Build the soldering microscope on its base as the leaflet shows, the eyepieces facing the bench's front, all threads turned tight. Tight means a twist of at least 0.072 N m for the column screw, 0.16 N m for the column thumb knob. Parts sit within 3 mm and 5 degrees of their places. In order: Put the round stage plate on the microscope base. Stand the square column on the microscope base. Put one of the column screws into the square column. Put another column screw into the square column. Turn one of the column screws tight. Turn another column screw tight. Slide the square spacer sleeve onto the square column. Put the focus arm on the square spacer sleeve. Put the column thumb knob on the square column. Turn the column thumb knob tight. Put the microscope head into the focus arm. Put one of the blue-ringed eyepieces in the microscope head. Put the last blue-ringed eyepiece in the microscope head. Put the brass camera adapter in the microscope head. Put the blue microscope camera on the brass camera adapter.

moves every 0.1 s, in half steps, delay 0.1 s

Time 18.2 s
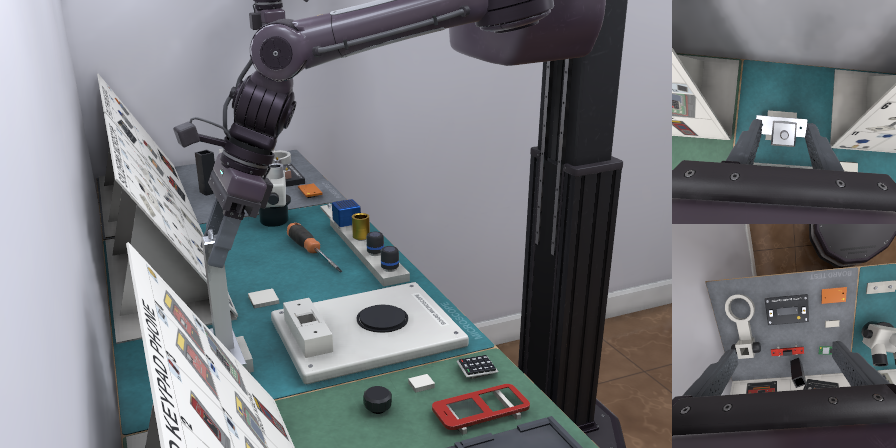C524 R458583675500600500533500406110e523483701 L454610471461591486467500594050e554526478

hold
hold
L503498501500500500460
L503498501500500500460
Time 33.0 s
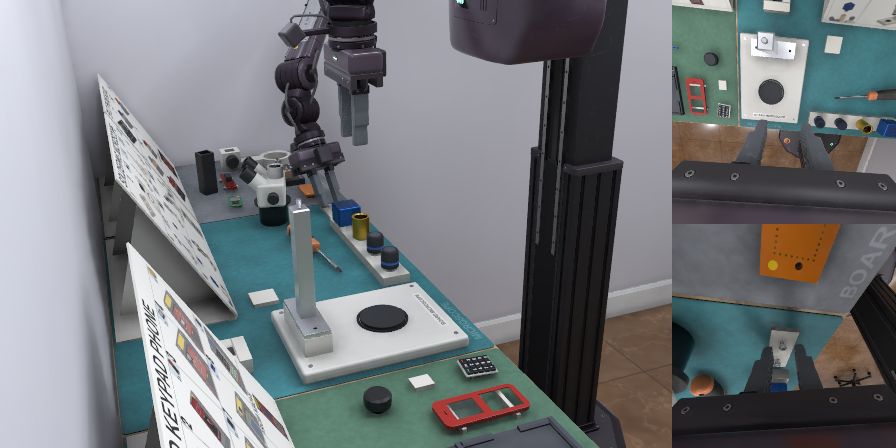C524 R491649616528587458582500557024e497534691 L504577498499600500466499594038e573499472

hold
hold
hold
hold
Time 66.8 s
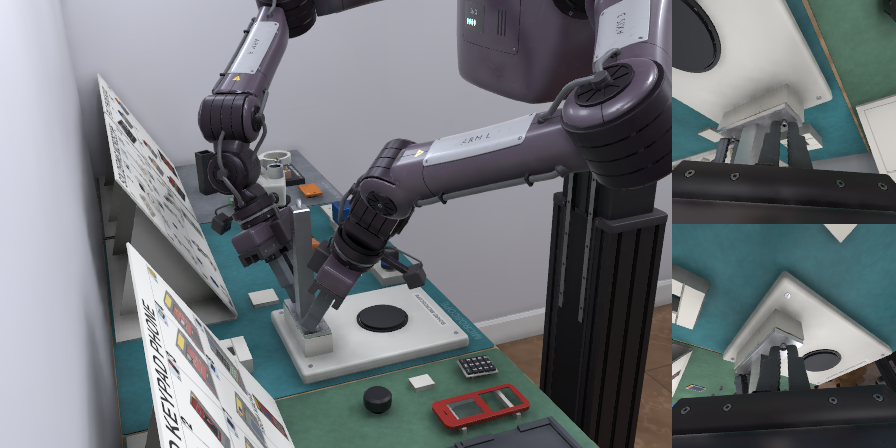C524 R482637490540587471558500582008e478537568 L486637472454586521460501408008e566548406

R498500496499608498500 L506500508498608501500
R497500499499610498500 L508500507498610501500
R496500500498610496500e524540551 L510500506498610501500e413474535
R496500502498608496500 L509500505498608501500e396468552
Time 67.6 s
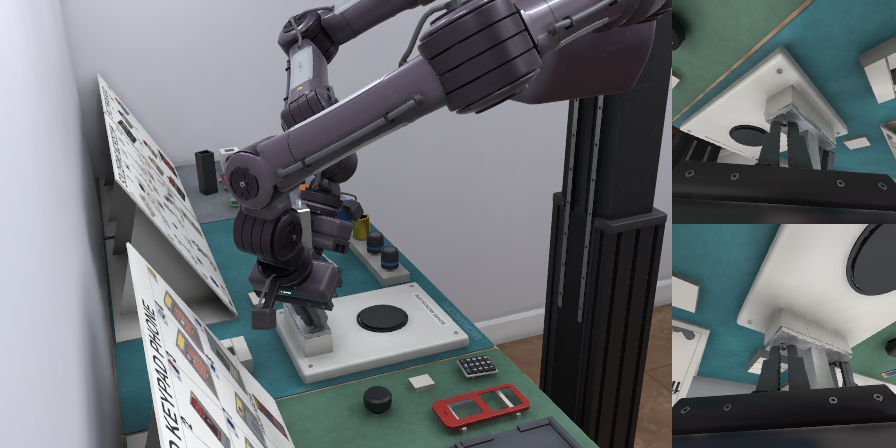C524 R480637490468587463576500435008e486557593 L489637473525586544413500549008e535534421

R499500507498574501500 L506500499499574503500
R502500504498536501500e521532470 L503500501499538503500
hold
hold
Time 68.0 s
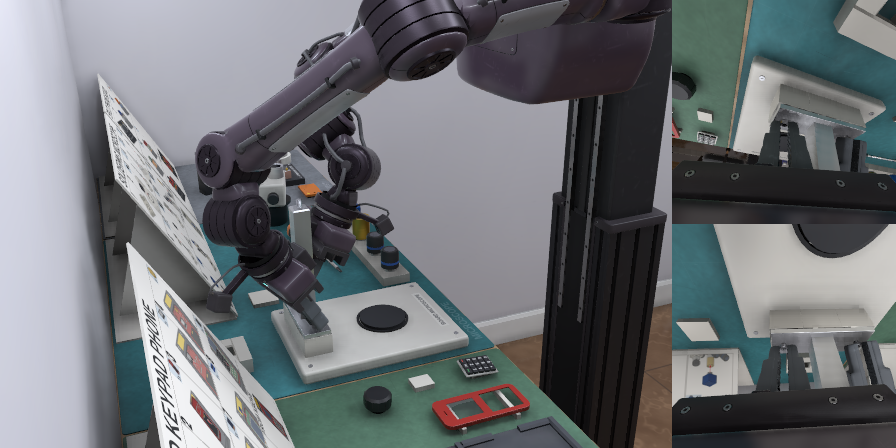C524 R479637491454586479541500409008e493570582 L489637472541586529442500581008e522530439

R504500503502500499510 L501500502500498500510
R504500503502500499508 L501500502500498500508
hold
hold
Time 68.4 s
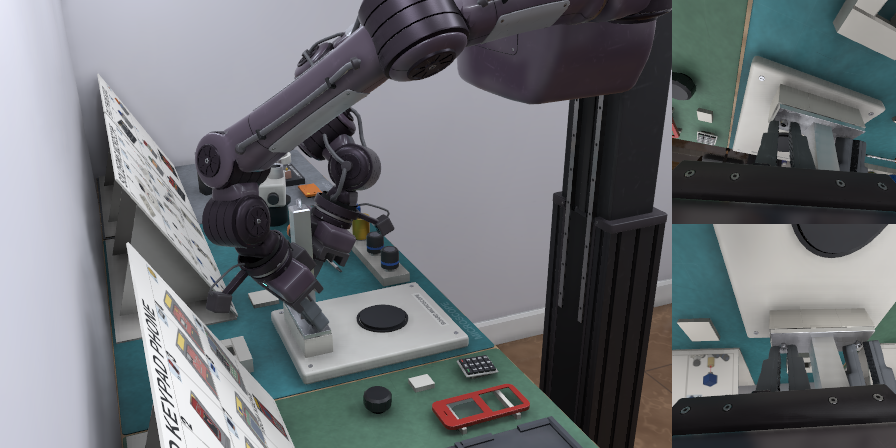C524 R479637491455587479541500409008e493570582 L489637472541586529441500581018e522530439

L504498503
hold
R502498499500494500500 L503498501500496500500
R503498496500464500500 L503498501500466500500
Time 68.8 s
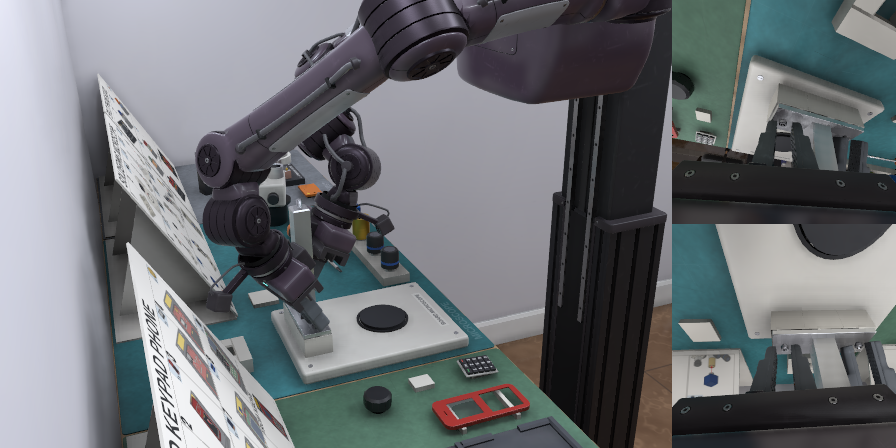C524 R479637491455587479542500409016e493570582 L489637473541586530441500581016e522530439

R505496496499428498500 L502498504500428500500
R505496496499406498500 L499498503500406500500
R509496496500398500500e471430547 L497498504500400500500e598534403
R510496498498394501500e477440526 L495498503500396500500
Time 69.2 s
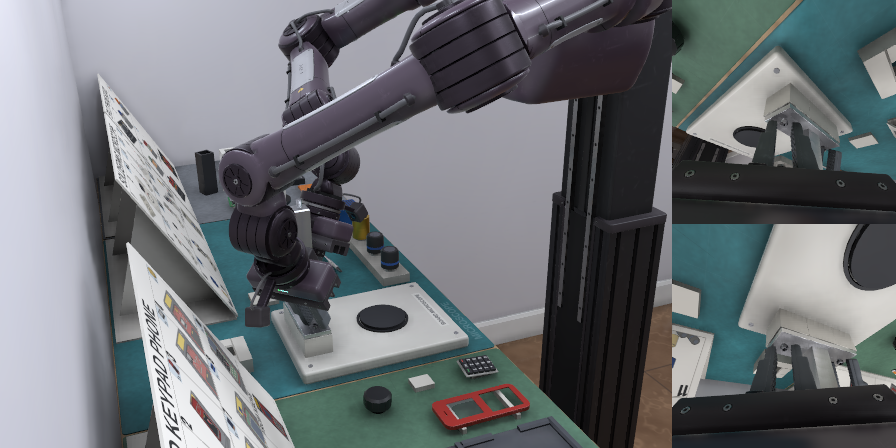C524 R480637490473587459584500445016e486558591 L489637473519586546407501537016e534535422

R508498498497392499500e479452503 L494498501501392502500
R507498501499390498500e479460475 L494498501501390502500
R508496503500388500500 L495498498500390500500
R509498505500388500500 L495498498500390500500
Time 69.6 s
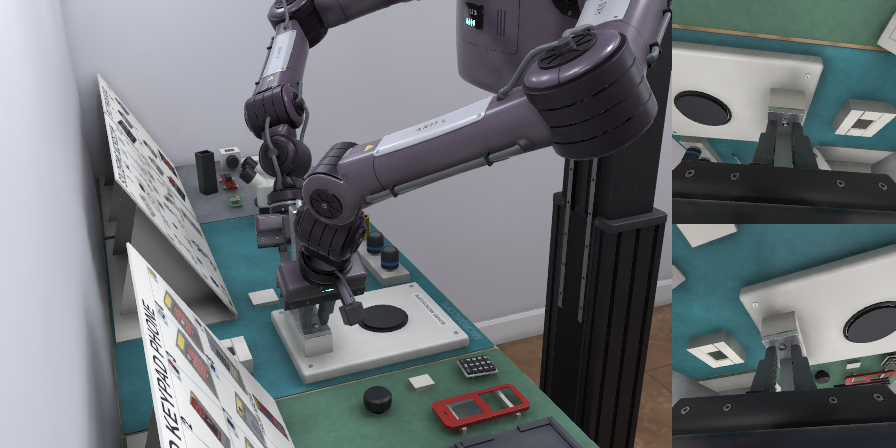C524 R481637490512587452597500525016e481547593 L487637473478587545410500456016e557542407

R507500506499390498500e480454388 L496500497500392500500e531526496
R507498506499394498500 L497500495500394500500
R506496508500398500500 L499500494500396500500
R506498508500402500500 L500500496498402501500
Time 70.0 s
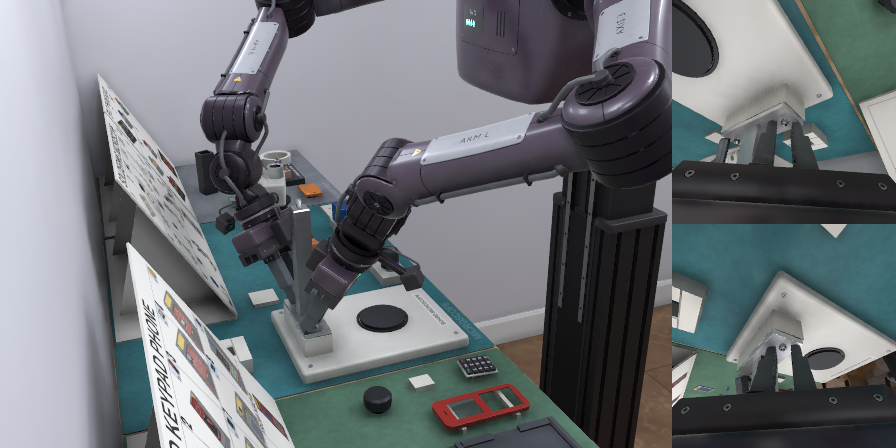C524 R483637491545587477546500589016e478537571 L486637472453587514472501404016e566548406

R503498507500410500484 L501500497498410501484e461554543
R502496504501444502500 L502500499499444503500
R502496504501480502500 L501500502498480501500
L502500504
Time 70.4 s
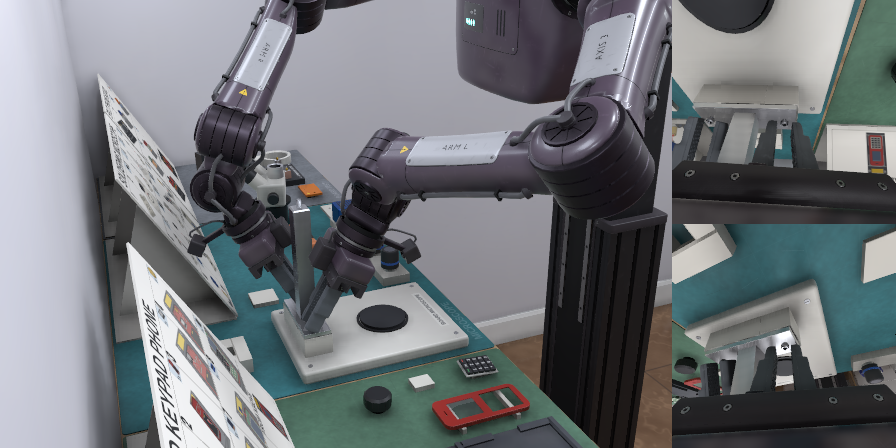C524 R483637491550587503494499600016e485531544 L486637470451586488525501403015e561558413

R503500505
hold
R502500504498506501500 L502498504500506500500
R503502501498536501500 L500498504500536500500
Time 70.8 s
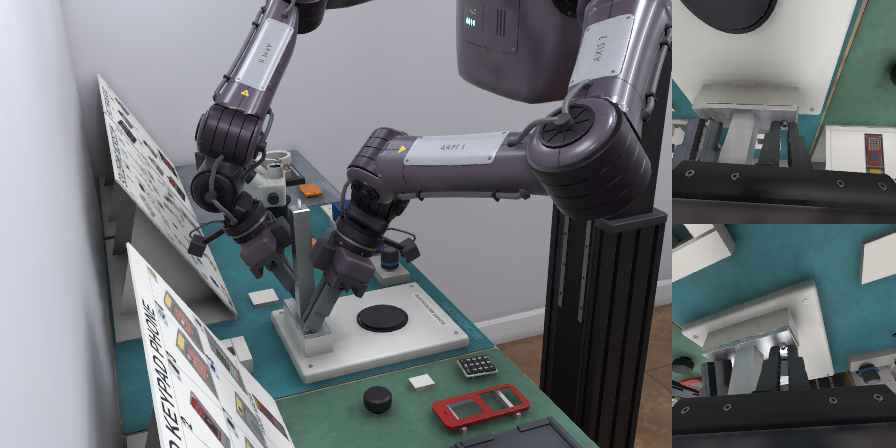C524 R483637492550587503494499600008e485531543 L486637471451586488525500403008e560559413

R504502498500572500500 L502498508500572500500
R503502496499592498500e468536633 L502500508500592500500
R501502497499600498500 L502500510499602498500
R498502496499604498500 L504500509498606501500
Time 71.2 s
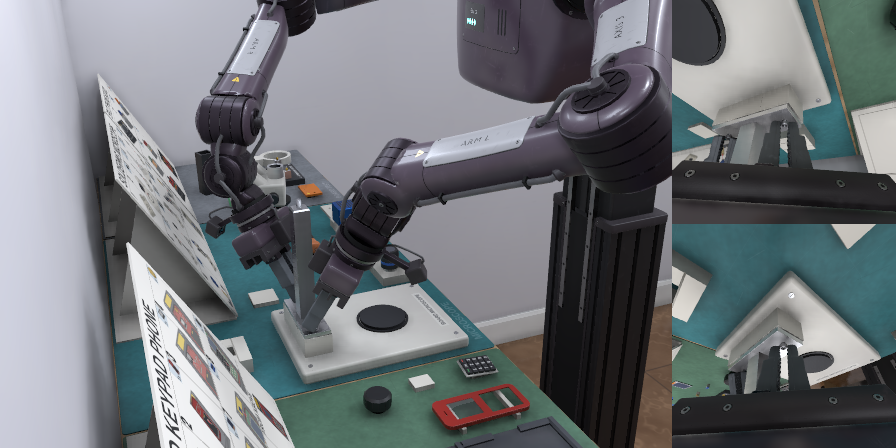C524 R483637490543587476549500587008e478536564 L486637472453586516469501405008e565550407

R497502499499608498500e514548613 L506500508498606501500e471468499
R497502499499610498500 L506500508498608501500e443468511
R496502500499610498500 L508500507498610501500
R495502503498610496500 L510500506498608501500
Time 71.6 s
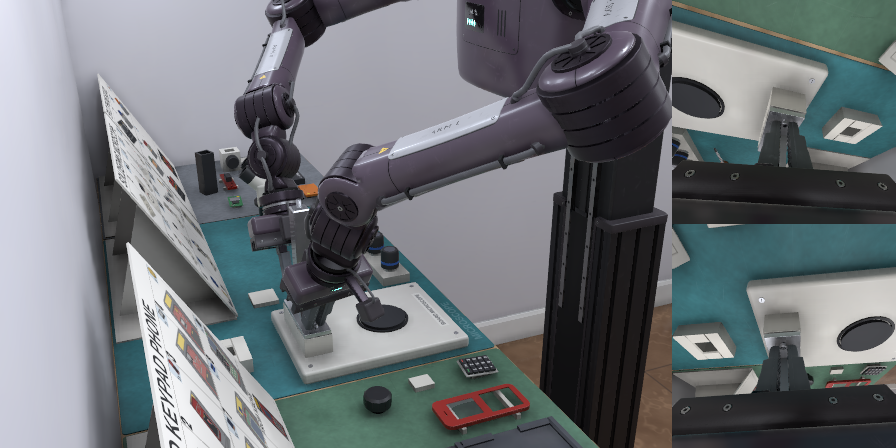C524 R481637489510587452597501523008e480546590 L487637473481586546409501460008e560542406

R495502504498608496500e521542508 L509500505501606502500
R496502506499606498500 L510500502501606502500
R496502506499604498500 L510500502498602501500
R499502507499598498500e527564441 L509500500498598501500e399464613
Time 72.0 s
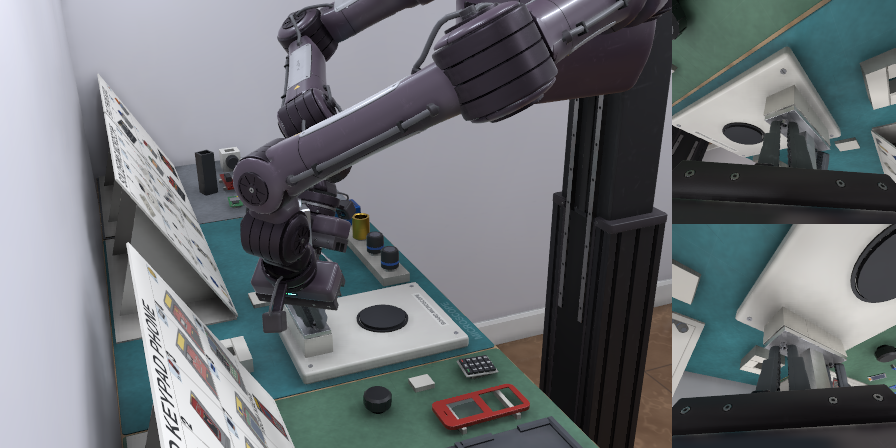C524 R480637490471587459582501443008e485556594 L489637473521586547408501540008e538536418

R499500507499590498500 L506500499499590503500e415470616
R501500506499558498500 L504498500499556503500
R504500505498520501500
R504500503 L501498502499502503500
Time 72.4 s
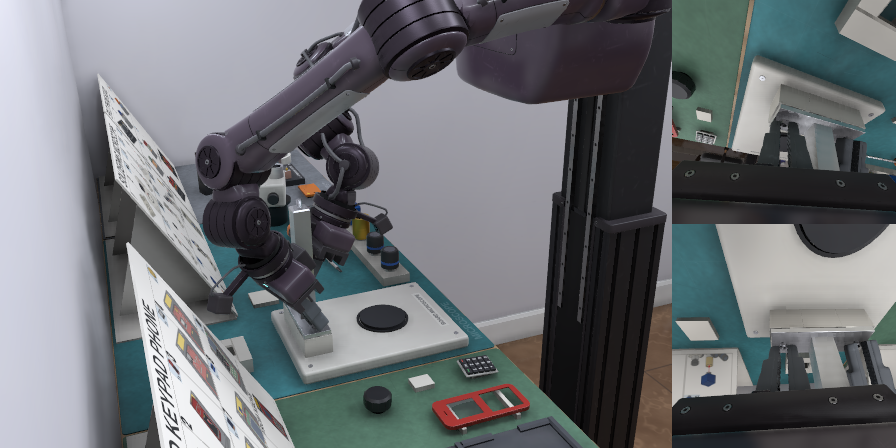C524 R479637491455587479542500409008e493570582 L489637472541586529441501581008e522530438

hold
R504500503502500499510 L501498502500500500510
R504500503502500499508 L501498502500500500508
hold
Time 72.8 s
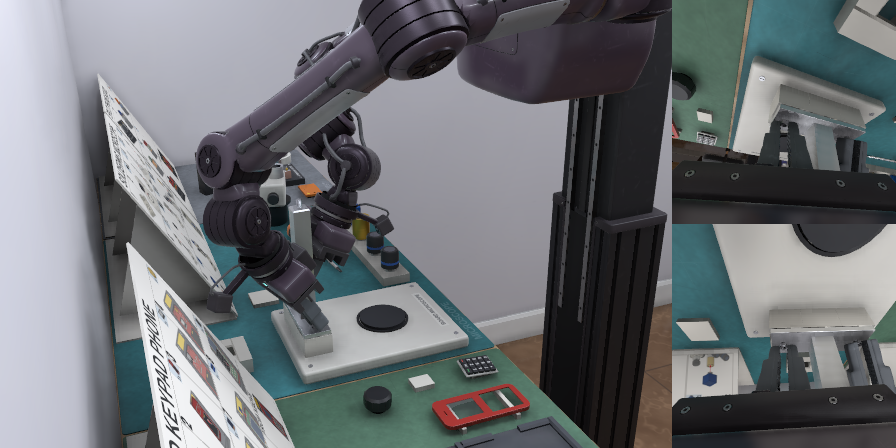C524 R479637491454587479541500409008e493570582 L489637472541586529441501581008e522529439

hold
hold
R503500501
R503500501500496500500 L503500501500496500500
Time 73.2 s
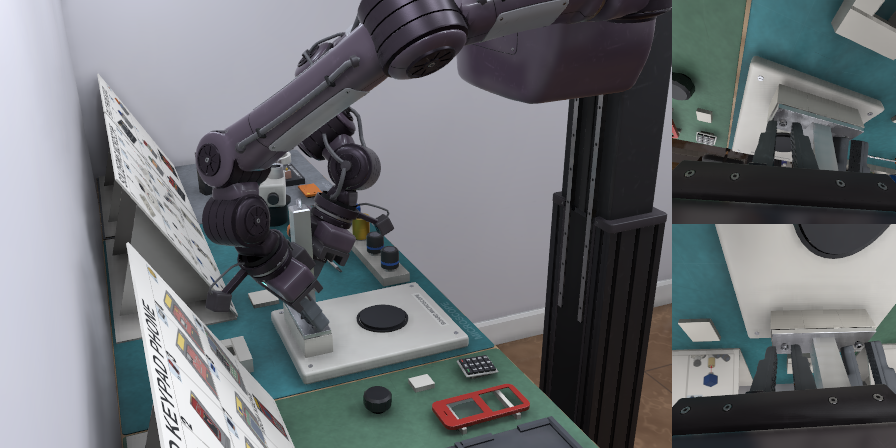C524 R479637491455587479541500409016e493570582 L489637473541586529441500581016e521529439

R504498498500464500500 L504500503500464500500
R505496496500426500500 L503498505500428500500
R505496496500406500500 L499498503500406500500
R509496496500400500500 L496498502500400500500
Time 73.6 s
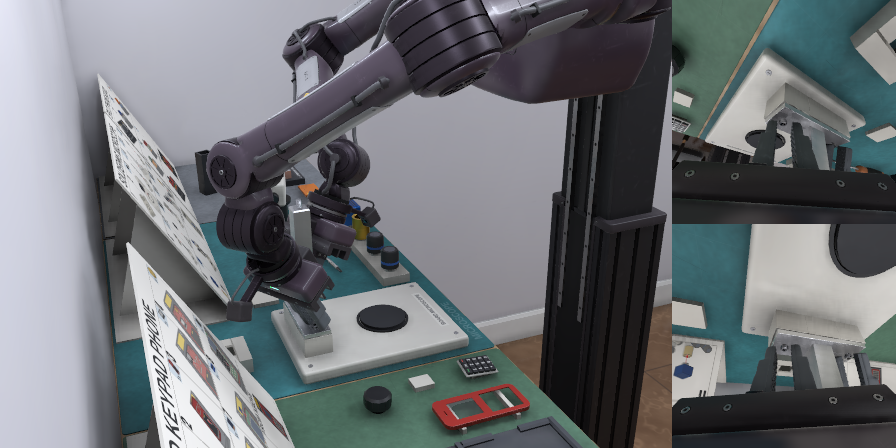C524 R479637490465587465572500430016e488562588 L489637473528587542416501554016e528532429

R509496496499394498500e477442526 L496498502501396502500e604534417
R508498498499390498500e477448502 L495498503501392502500
R507498501497388499500e476456474 L494498501500390500500
R508498503499388498500 L493498499500390500500
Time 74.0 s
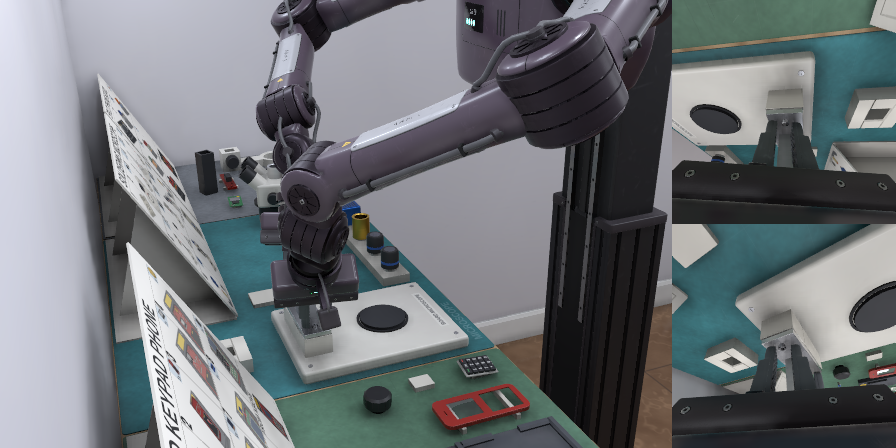C524 R481637490502587451600500505016e483549594 L488637473488587548403500476016e552540409

R507498506500390500500 L494498496501390502500
R507498506500392500500 L496500495501390502500e534528497
R505498506500394500500 L497498495500394500500
R505498506500398500500e506452351 L500500496500398500500
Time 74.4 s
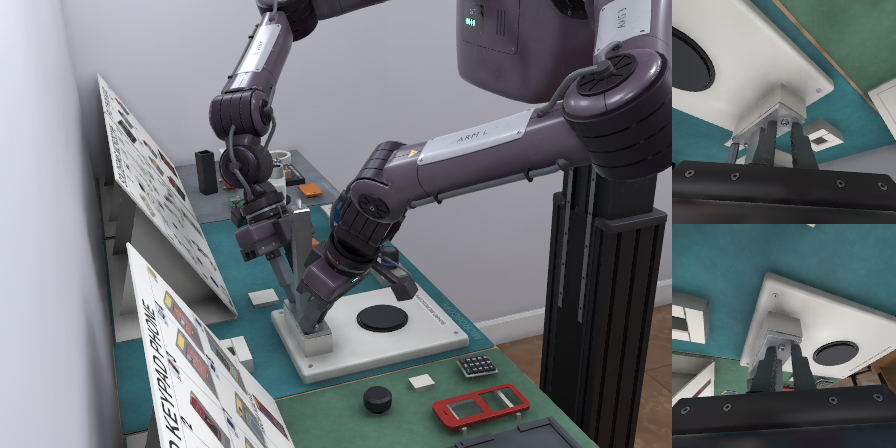C524 R482637490539587469563500578016e478540578 L486637472456587523454500411016e566546405

R506498508500402500500 L502502495500402500500
R502500508500410500484 L503500496498410501484
R502498504500444500500 L502498499498444501500e471540536
R504496503500480500500 L501498502498480501500
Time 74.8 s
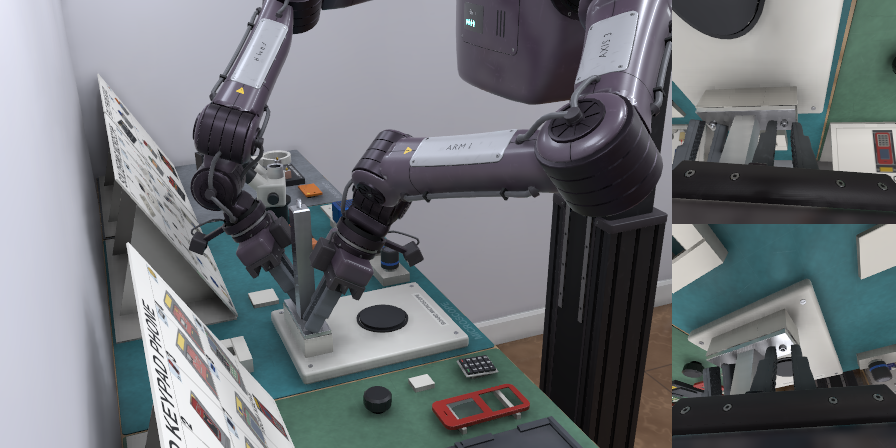C524 R483637491550587501498500600016e483532547 L486637471451586490521501402015e562557411

hold
hold
hold
R504500503500504500500 L499500503500504500500
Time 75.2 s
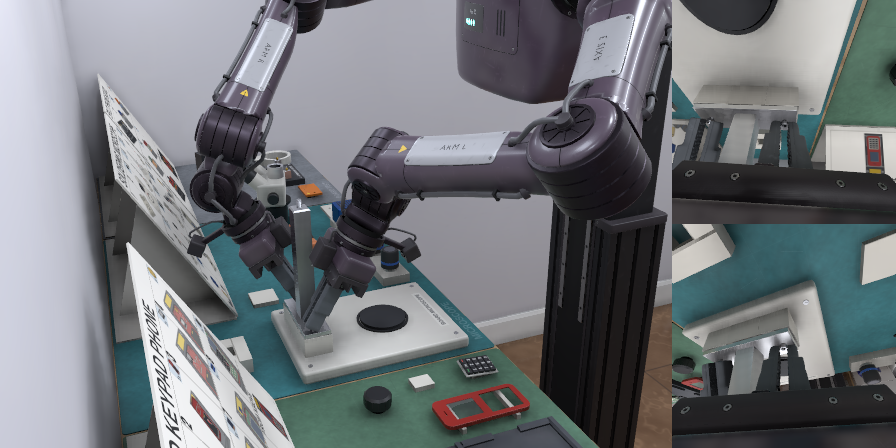C524 R483637492550587503494500600008e485531543 L486637471451586488525500403008e560559413

R504502500500536500500 L500500504500536500500
R504502498500572500500 L499500507500574500500
R504502498499592498500 L500500509500594500500
R503502496499600498500e482544639 L501500511500600500500e511454477
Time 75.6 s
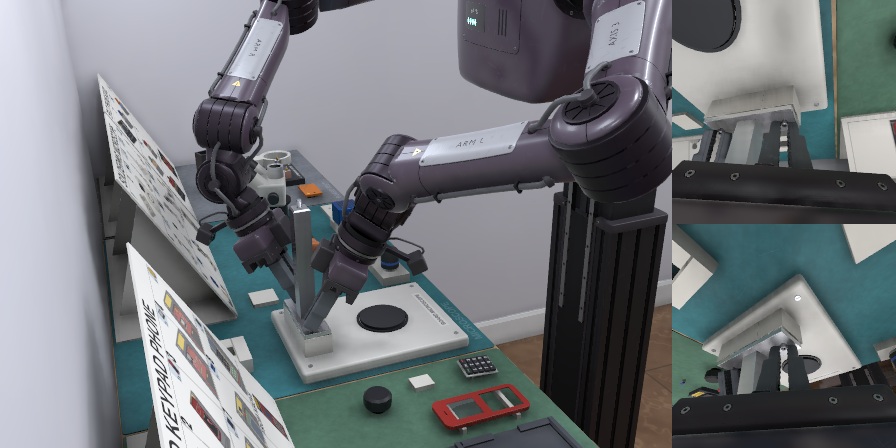C524 R483637491545587480540500592008e478536564 L486637471451586512478501402008e565550407

R500502496499604498500 L502500510498604501500e492462488
R498500496499606498500 L504500509498608501500e471472500
R497500499499610498500 L506500508498610501500e449478513
R496500500498612496500 L508500507499610503500e426476526
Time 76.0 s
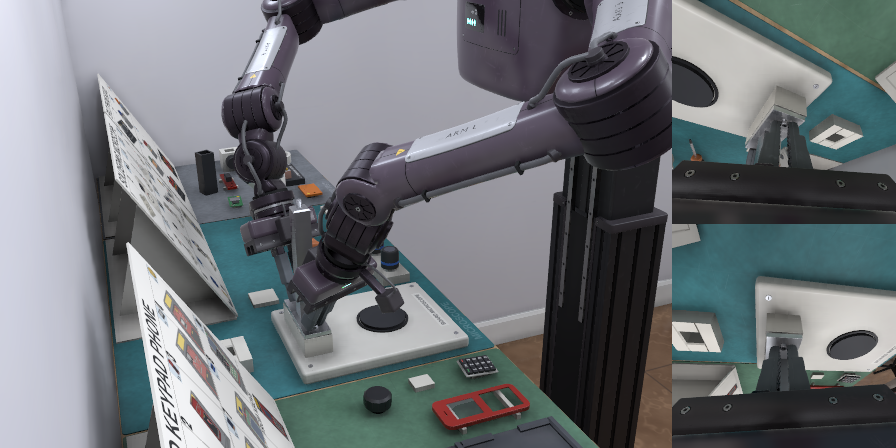C524 R482637490520587456590501543008e479543585 L487637473471587541420501440008e563544405

R496500500498610496500 L508500507501610502500e405472543
R495500503499608498500 L510502506501610502500e388468562
R495500504499606498500 L509502505499608503500
R496500506497602499500e520552462 L510502502498604501500
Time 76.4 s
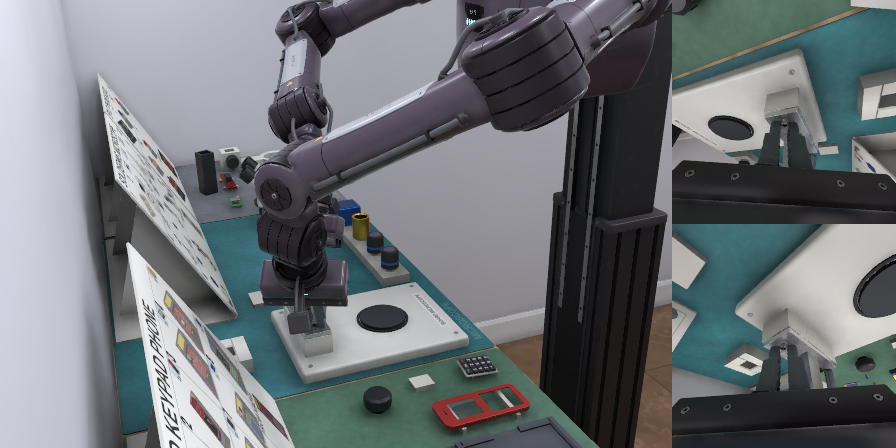C524 R480637490476587457588501452008e485556594 L488637473516586548405501530008e538535418

R498500505497598499500 L510502502498598501500
R499500507497590499500 L509500500499590503500
R501500506498558501500 L504500500501558502500
hold
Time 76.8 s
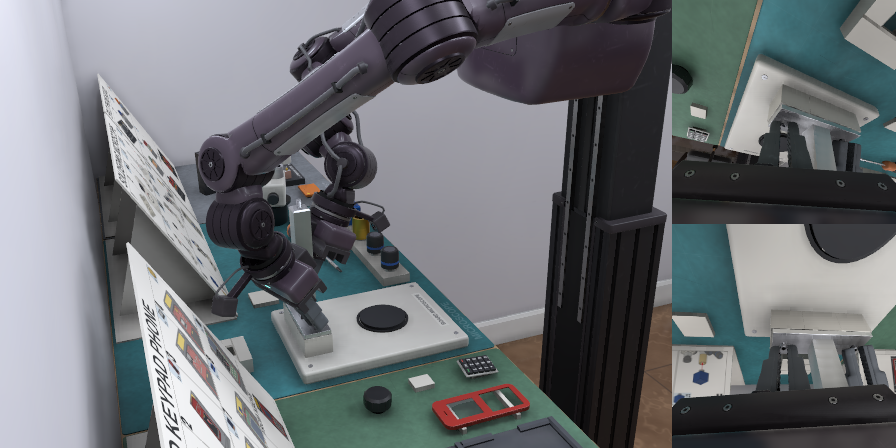C524 R479637491456587477545500411008e491568585 L489637472540586531438501579008e523530435

hold
hold
R504500503502500499510 L502500504500500500510
R504500503502500499508 L502500504500500500508
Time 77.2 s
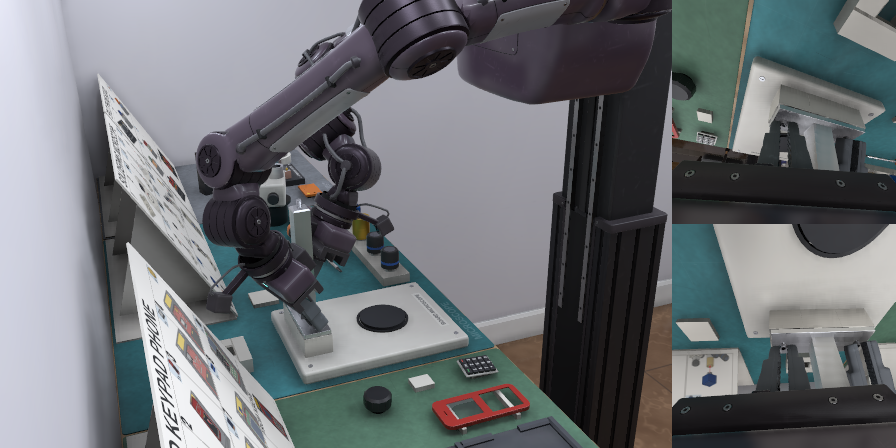C524 R479637491454586479542499409008e493570583 L489637472541586529441500581008e521529439

hold
hold
hold
hold
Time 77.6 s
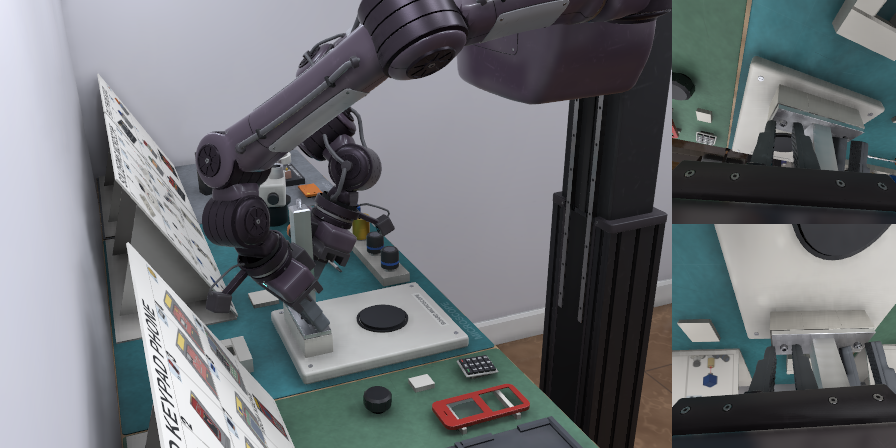C524 R479637491455587479542500409016e494571583 L489637473541586529441500581017e521530439

R502498499500482500500 L505498502500482500500
R503498496500446500500e456434539 L504498503500446500500
R505498496500416500500 L500498504500416500500
R507496497500402500500 L497498504500402500500
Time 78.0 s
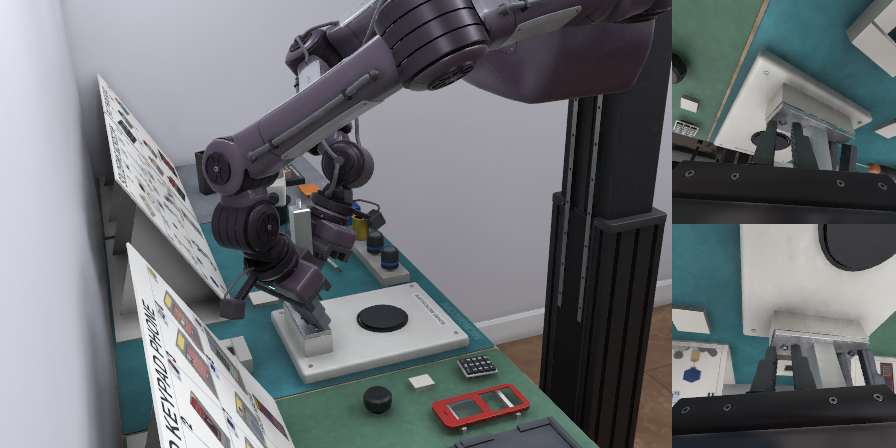C524 R479637490462587468565500424016e489564586 L489637473532586539421501562016e526531432

R509496496499396498500 L496498502501398502500
R508496498499392498500e479448517 L494498501499394503500
R509498500500390500500e477452489 L493498499500392500500
R508498503500388500500e477458460 L493498499500390500500
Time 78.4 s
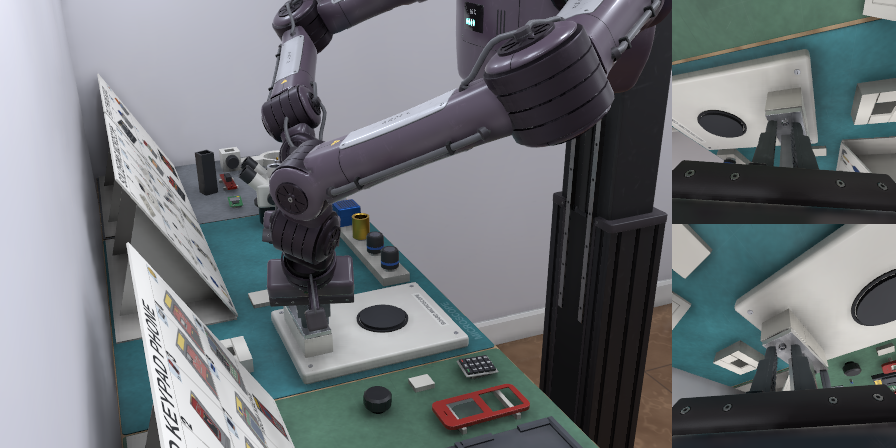C524 R481637490502587451600500504016e482548594 L487637473488587548403500476016e555542408

R508498503499388498500 L493498499500390500500
R507498506499390498500 L495498498501390502500
R508498507500392500500e484452379 L497500495501392502500e523528502
R508498507500396500500e496450358 L499500494500396500500
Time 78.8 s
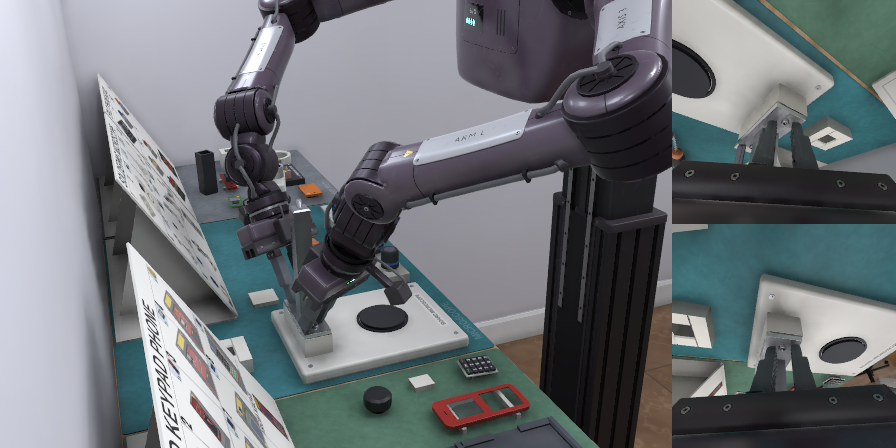C524 R482637490535587465570500571016e478542581 L486637472459587528445500417016e566547405

R503498507500400500500 L500500496500400500500
R503500507500404500500 L502502495500404500500
R503498505500426500484 L503500496498424501484
R502498504500464500500 L501498502498464501500
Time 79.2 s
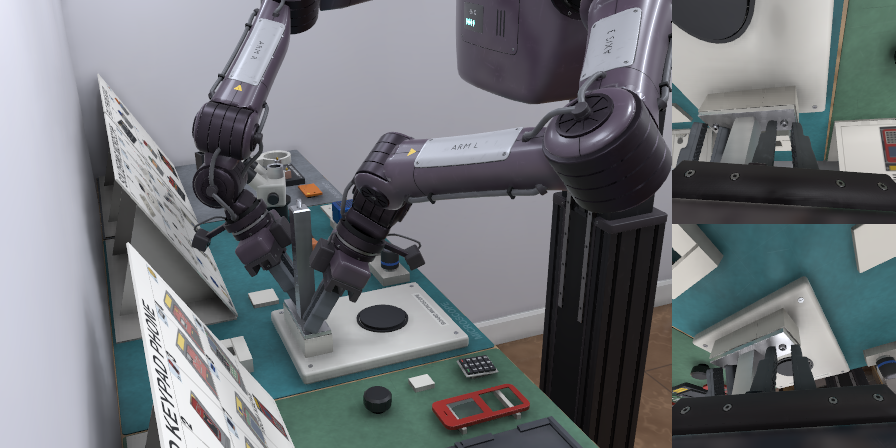C524 R483637491550587501499500600016e484532545 L486637470451587490521501402016e562559412

R503500505500490500500
hold
L501500502500500500500
hold
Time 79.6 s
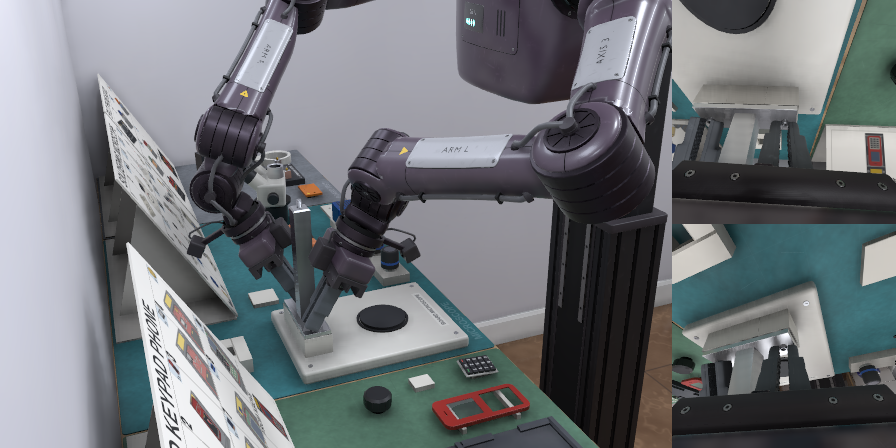C524 R483637492550587503494500600008e485531543 L486637471451586488525500403008e561560413

R505500502500518500500 L502500504500518500500
R506500499500556500500 L501500506499556498500e511454468
R505500497500584500500 L502500508499584498500
R505500497499596498500e474540636 L502500510498596501500
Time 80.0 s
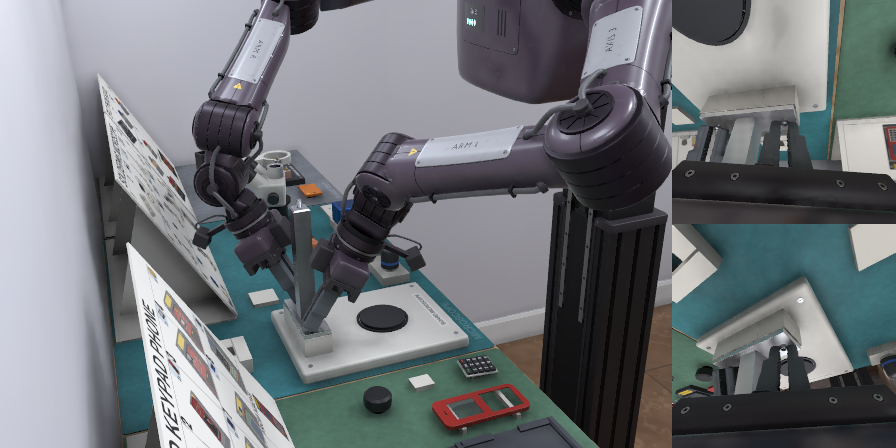C524 R482637491547587489523500597008e481533552 L486637471450587502497501400008e563555410

R503500496498602496500 L504500509498602501500
R500500496498606496500 L504500509500606500500
R498500496499608498500e518546602 L506500508500608500500e458472505
R497500499499610498500 L508500507499610503500e433474518
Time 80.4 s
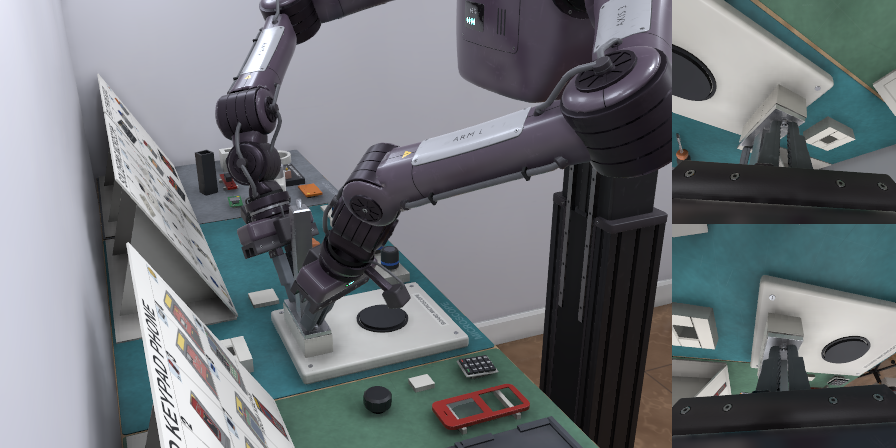C524 R482637490525587458585501552008e479543582 L487637473467586538426501432008e565546405

R497500499498610496500 L509500505499610503500e414476534
R496500500498610496500 L509500505498608501500e394468553
R496500502499608498500 L510502502498606501500
R495500504499606498500 L510502502499604503500
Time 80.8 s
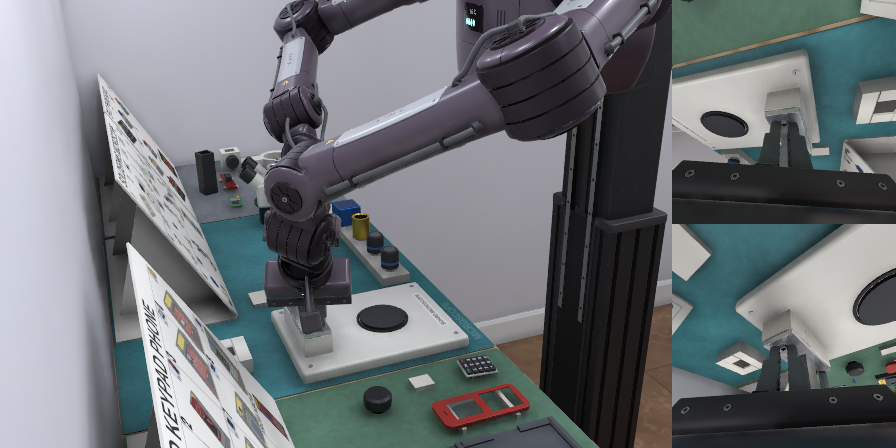C524 R480637490485587453596501471008e484552595 L488637473506586550401501511008e547539412

R498500505497602499500e522558454 L509502500499600503500
R498498505497596499500 L508500498498596501500
R500498504497574499500 L505500497498574501500
R502498504498538501500 L502500499499536503500
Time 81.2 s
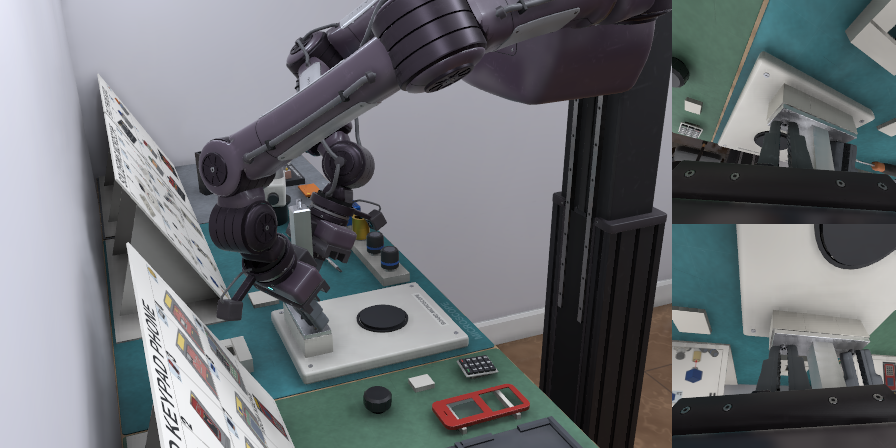C524 R479637491458587475550500414008e490565586 L489637472539586533434501575008e525532433

hold
hold
R501498502500500500510 L501500502499500503510
R502498504500500500508 L501500502498500501508
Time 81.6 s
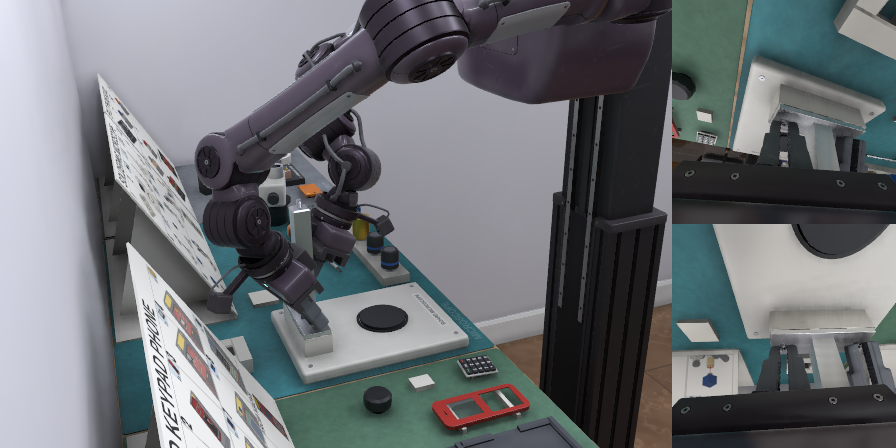C524 R479637491455587479541500409008e493570582 L490637472541586530441500581008e522531439

hold
hold
hold
hold
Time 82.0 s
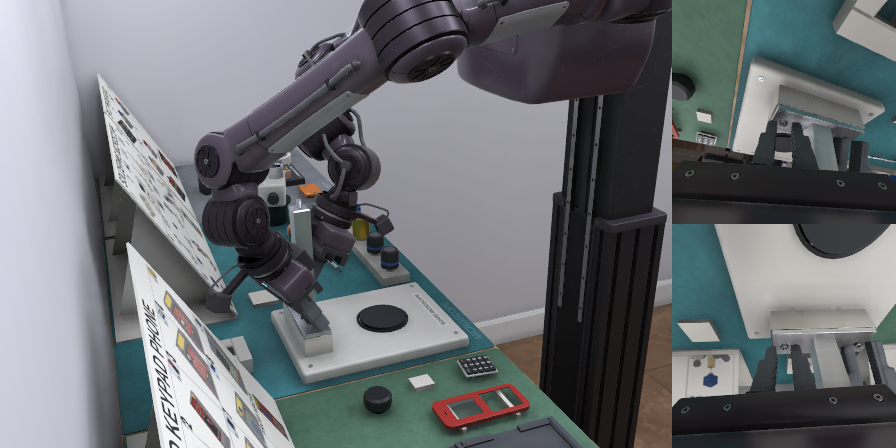C524 R479637491455587479541500409016e493570583 L489637472541586529441501581016e522530439

R504498498500496500500 L503498501500496500500
R503498496500464500500 L504498503500464500500
R505498496500426500500 L502498504500428500500
R505496496500406500500 L499498503500408500500e586530397
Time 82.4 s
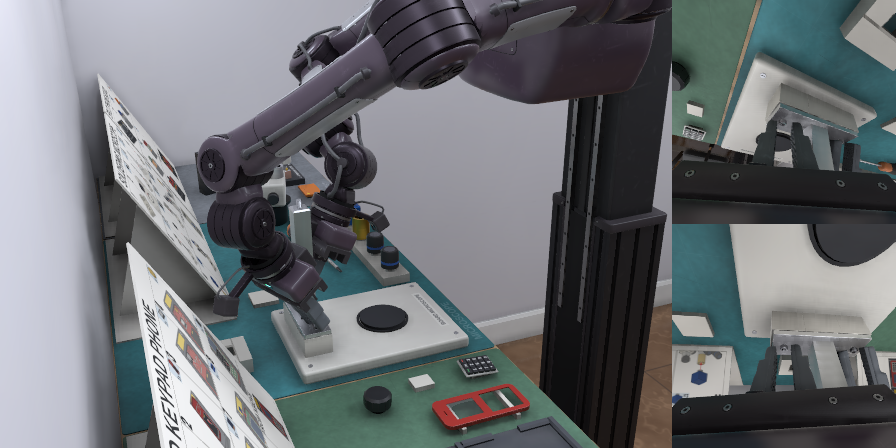C524 R479637491460587471558500419016e491567585 L489637473535586536427501568016e524531435

R507496497500398500500 L497498504501400502500
R510496498500394500500e477442526 L495498503501394502500
R509498500499392498500e479450501 L494498501500392500500e604534435
R507498501499390498500e477456475 L493498499500390500500
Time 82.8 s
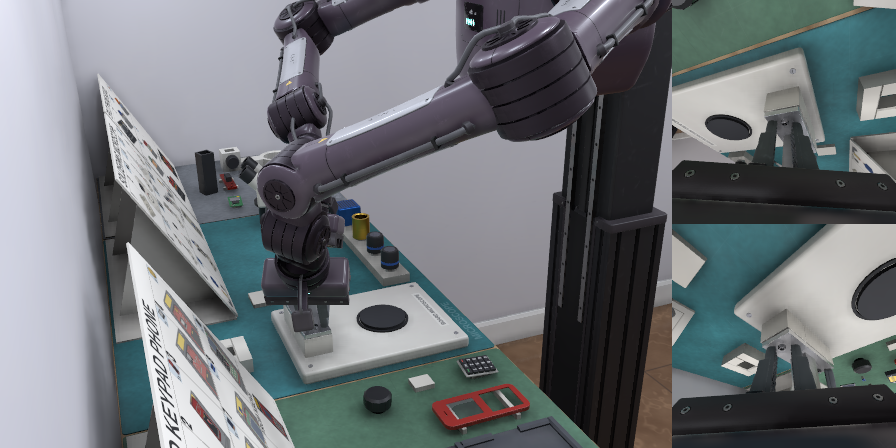C524 R481637490491587452599500483016e484552595 L488637473499587550400500497016e546539413

R508498503499388498500 L493498499501390502500
R506498504499390498500 L496500497501390502500
R507498506500390500500e481454390 L498500496500390500500e534526497
R508498507500394500500e490450367 L497498495500394500500
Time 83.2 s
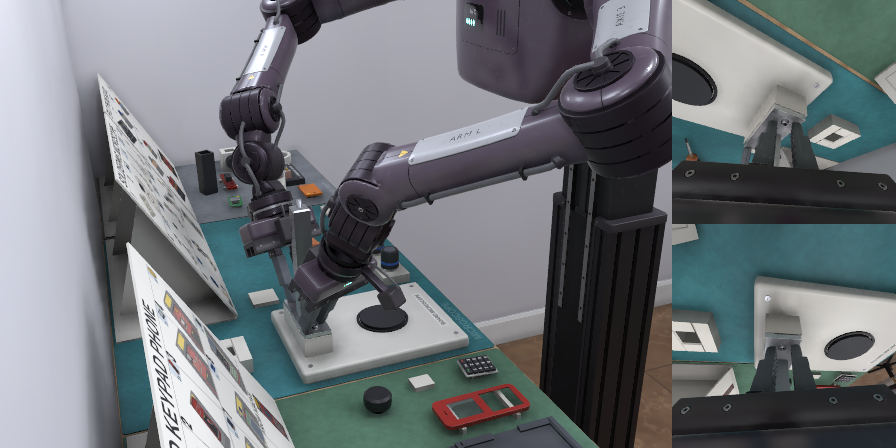C524 R482637490532587462578500563016e479543584 L487637472462587532436500423016e565546405

R506498508500398500500 L497500495500398500500
R503498507500402500500 L500502496500402500500
R505500506500410500484 L503500496498410501484e463554544
R504498503500444500500 L504498498498442501500
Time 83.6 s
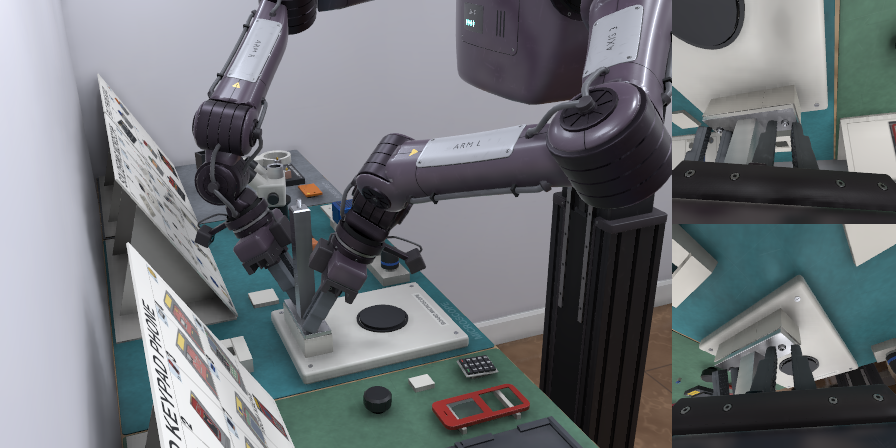C524 R483637491549587495511500599016e480533555 L486637471451587497508501400016e564554409

R504498503500480500500
L499500503
hold
hold
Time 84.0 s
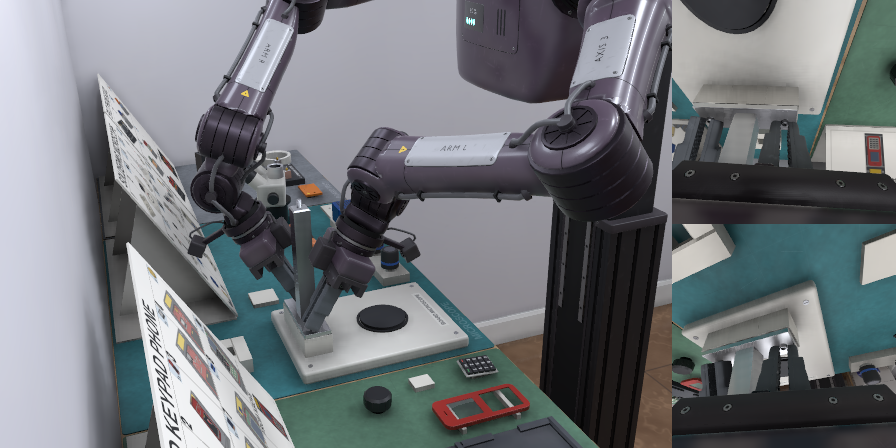C524 R483637492550587503494499600008e485531543 L486637471452587488525500403008e561559413

R504500503500504500500 L501500502500504500500
R504500500500536500500 L500500504500536500500
R504502498500572500500 L502502508500574500500
R504502498497592499500 L500502509500592500500
